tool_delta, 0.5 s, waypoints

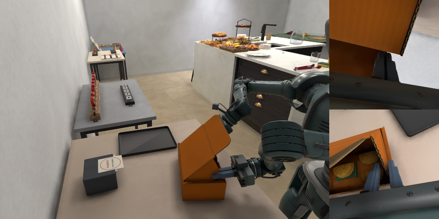R 174 535 786, -70 71 -1, 1 3 100, 18. L 168 543 566, -98 18 -3, 3 3 -100, 2. Base. Camera 657, -1 44 90, 100 3 0

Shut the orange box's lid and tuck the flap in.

R504486441501498474500 L501500500500501500498 B500500500
